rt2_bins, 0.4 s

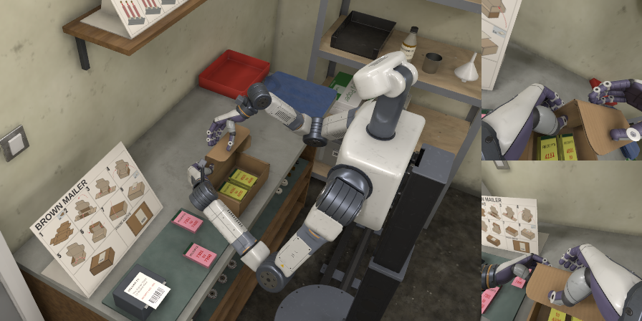R 556 6 233, -13 58 -80, 99 -1 -16, 59, tips 16 8 124, 21 82 125, 4 82 125, -12 82 121, -27 84 109. L 567 51 163, -7 -95 -30, -97 -1 24, 2, tips 14 -41 122, 21 -57 124, 4 -60 123, -12 -64 121, -28 -67 109. Base. Camera -51 1076 1346, 31 -65 -69, -88 -48 5

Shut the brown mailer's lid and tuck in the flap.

0 125 128 112 127 168 127 154 129 132 128 128 124 128 128 126 128 128 127 129 127 124 128 128 128 128 128 128 128 255 128 128 128 128 128 128 128 128 128 128 129 128 128 128 128 128 128 128
